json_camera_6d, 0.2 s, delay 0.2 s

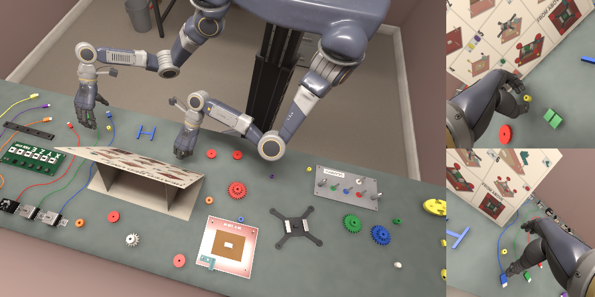R -496 -136 967, -3 47 88, -24 85 -46, 96, tips 15 -12 123, 21 106 124, 4 106 125, -13 107 122, -28 104 102. L -159 7 990, -3 47 88, 48 -77 42, 30, tips 15 -24 124, 24 -70 125, 6 -68 125, -10 -40 66, -22 -39 59. Base. Camera 921, 3 -47 -88
{"right": {"position": [-0.496, -0.136, 0.967], "rotation": [0.971, 0.223, -0.086, -0.237, 0.853, -0.464], "gripper": 0.096, "thumb": [0.015, -0.012, 0.123], "index": [0.021, 0.106, 0.124], "middle": [0.004, 0.106, 0.125], "ring": [-0.013, 0.107, 0.122], "little": [-0.028, 0.104, 0.102]}, "left": {"position": [-0.159, 0.007, 0.990], "rotation": [-0.877, -0.436, 0.201, 0.479, -0.770, 0.421], "gripper": 0.030, "thumb": [0.015, -0.024, 0.124], "index": [0.024, -0.070, 0.125], "middle": [0.006, -0.068, 0.125], "ring": [-0.010, -0.040, 0.066], "little": [-0.022, -0.039, 0.059]}, "base": [0.000, 0.000, 0.000]}

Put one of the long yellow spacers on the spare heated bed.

{"right": {"position": [-0.496, -0.136, 0.967], "rotation": [0.971, 0.223, -0.085, -0.237, 0.853, -0.464], "gripper": 0.096, "thumb": [0.015, -0.012, 0.123], "index": [0.021, 0.106, 0.124], "middle": [0.004, 0.106, 0.125], "ring": [-0.013, 0.107, 0.122], "little": [-0.028, 0.104, 0.102]}, "left": {"position": [-0.161, 0.015, 1.007], "rotation": [-0.877, -0.439, 0.196, 0.480, -0.767, 0.426], "gripper": 0.018, "thumb": [0.015, -0.030, 0.124], "index": [0.024, -0.063, 0.125], "middle": [0.006, -0.060, 0.125], "ring": [-0.010, -0.040, 0.067], "little": [-0.022, -0.040, 0.059]}, "base": [0.000, 0.000, 0.000]}
